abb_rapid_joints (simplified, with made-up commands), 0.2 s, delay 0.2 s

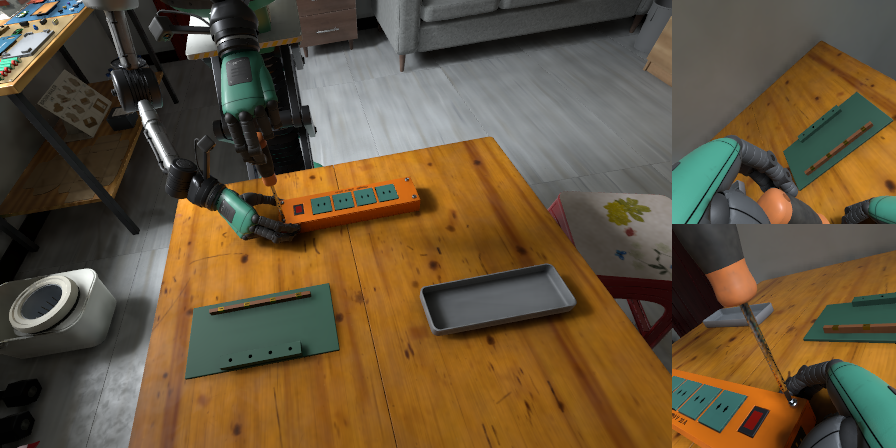R joints 15 13 -27 86 69 -41 4, 468 48 704, -20 81 -55, 97 24 0, 68, tips 15 6 125, 23 91 125, 7 89 125, -10 43 56, -22 42 51. L joints 120 30 -118 117 57 -69 97, 495 40 901, 3 4 -100, -100 0 -3, 24, tips 14 -27 124, 23 -66 125, 6 -67 126, -10 -43 56, -21 -38 54. Torso joints 218. Base. Camera 961 143 1237, -64 0 -77, 13 99 -10
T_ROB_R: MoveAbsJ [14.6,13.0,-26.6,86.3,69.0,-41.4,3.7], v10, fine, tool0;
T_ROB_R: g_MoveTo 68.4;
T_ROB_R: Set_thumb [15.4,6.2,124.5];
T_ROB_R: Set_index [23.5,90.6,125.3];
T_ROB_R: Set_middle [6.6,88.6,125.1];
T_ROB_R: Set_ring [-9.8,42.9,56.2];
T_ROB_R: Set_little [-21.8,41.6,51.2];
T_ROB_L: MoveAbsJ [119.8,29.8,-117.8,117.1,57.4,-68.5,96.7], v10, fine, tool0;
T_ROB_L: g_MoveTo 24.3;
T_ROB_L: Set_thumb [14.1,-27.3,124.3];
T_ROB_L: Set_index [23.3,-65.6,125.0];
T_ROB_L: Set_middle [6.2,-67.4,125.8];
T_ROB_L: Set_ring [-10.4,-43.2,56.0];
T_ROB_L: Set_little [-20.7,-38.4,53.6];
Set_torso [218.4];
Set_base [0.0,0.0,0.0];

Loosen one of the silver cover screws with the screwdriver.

T_ROB_R: MoveAbsJ [14.8,13.1,-26.6,86.5,69.0,-41.8,3.9], v10, fine, tool0;
T_ROB_R: g_MoveTo 53.5;
T_ROB_R: Set_thumb [17.2,36.4,121.3];
T_ROB_R: Set_index [22.9,74.6,125.1];
T_ROB_R: Set_middle [5.9,72.7,123.0];
T_ROB_R: Set_ring [-10.1,42.4,56.0];
T_ROB_R: Set_little [-21.3,41.1,51.5];
T_ROB_L: MoveAbsJ [124.0,40.9,-124.5,116.1,71.9,-34.2,41.7], v300, fine, tool0;
T_ROB_L: g_MoveTo 9.4;
T_ROB_L: Set_thumb [16.9,-54.4,115.1];
T_ROB_L: Set_index [21.6,-53.6,120.9];
T_ROB_L: Set_middle [5.7,-52.2,119.9];
T_ROB_L: Set_ring [-10.6,-43.4,55.5];
T_ROB_L: Set_little [-19.8,-38.4,54.0];
Set_torso [217.2];
Set_base [-0.1,-0.1,0.0];
